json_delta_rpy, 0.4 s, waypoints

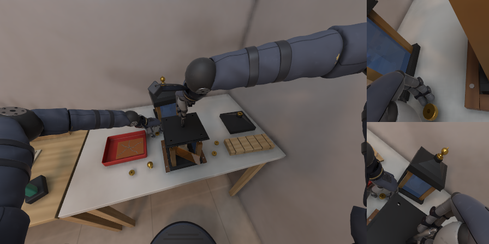R 488 3 277, 0 0 -100, 97 26 0, 3, tips 15 35 124, 24 54 126, 6 54 125, -10 42 56, -22 42 51. L 613 158 14, 2 0 -100, -78 63 -2, 35, tips 15 -22 124, 24 -72 126, 6 -72 125, -9 -40 66, -21 -39 59. Base. Head 0 45. Camera 132 0 590, 71 0 -70, 0 -100 0

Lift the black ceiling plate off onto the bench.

{"right": {"position": {"x": 109.7, "y": -103.8, "z": 9.9}, "grip": 0.00, "thumb": {"thumb_x": 1.2, "thumb_y": 9.2, "thumb_z": -2.9}, "index": {"index_x": -0.9, "index_y": -5.1, "index_z": -1.7}, "middle": {"middle_x": 0.0, "middle_y": -3.4, "middle_z": -1.6}, "ring": {"ring_x": -0.2, "ring_y": 0.0, "ring_z": 0.0}, "little": {"little_x": 0.4, "little_y": -0.1, "little_z": 0.2}}, "left": {"position": {"x": 0.1, "y": 0.3, "z": -0.7}, "rotation": {"roll": -0.1, "pitch": -0.1, "yaw": 0.0}, "grip": 0.37, "thumb": {"thumb_x": 0.0, "thumb_y": 0.0, "thumb_z": 1.0}, "index": {"index_x": 0.0, "index_y": 0.6, "index_z": 0.1}, "middle": {"middle_x": 0.0, "middle_y": -0.8, "middle_z": 0.0}, "ring": {"ring_x": 0.0, "ring_y": 0.0, "ring_z": 0.2}, "little": {"little_x": 0.2, "little_y": 0.0, "little_z": 0.0}}, "base": {"forward": 0.1, "left": 0.0, "turn_left": 0.0}, "head": {"pan": 0.0, "tilt": 0.1}}
